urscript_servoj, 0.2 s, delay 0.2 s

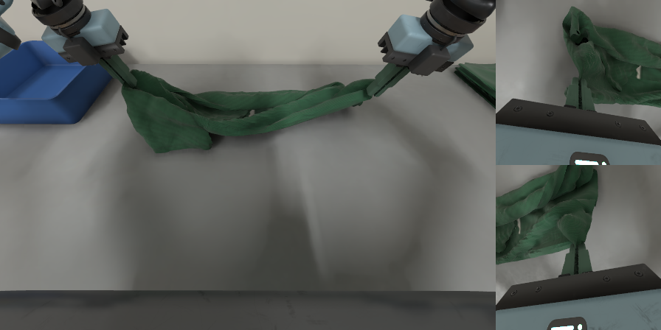R joints 127 51 -73 98 91 -93 48, 578 -265 161, 24 15 -96, 0 -99 -16, 4. L joints 123 45 -67 89 -94 96 -136, 613 263 159, 24 -15 -96, 0 -99 15, 3. Torso joints 302. Base. Head 0 54. Camera 219 0 392, 58 0 -81, 0 -100 0
servoj([2.2237, 0.8892, -1.2800, 1.7070, 1.5838, -1.6254, 0.8463]) # right
rq_move(246) # right
servoj([2.1463, 0.7874, -1.1754, 1.5523, -1.6478, 1.6753, -2.3767]) # left
rq_move(249) # left
set_torso([0.302])
set_base([0.000, 0.000, 0.0000])
set_head([0.0014, 0.9509])

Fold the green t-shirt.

servoj([2.3218, 0.8603, -1.2387, 1.6217, 1.5876, -1.6306, 0.8151]) # right
rq_move(241) # right
servoj([2.2338, 0.7833, -1.1132, 1.5352, -1.6446, 1.6861, -2.3613]) # left
rq_move(255) # left
set_base([0.000, 0.000, -0.0005])
